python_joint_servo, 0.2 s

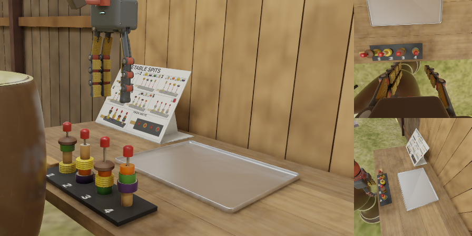R joints 29 -19 43 125 1 30 -29, 296 -146 268, 0 0 -100, -1 -100 0, 70. Torso joints 373. Base. Camera -137 -728 372, 72 66 -21, 69 -73 5
arm.servo_j([0.510, -0.325, 0.752, 2.188, 0.011, 0.526, -0.507])
arm.gripper.move(0.070)
torso.move(0.373)
base.move(0.000, 0.000, 0.000)

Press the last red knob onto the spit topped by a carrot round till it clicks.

arm.servo_j([0.509, -0.321, 0.750, 2.184, 0.010, 0.534, -0.505])
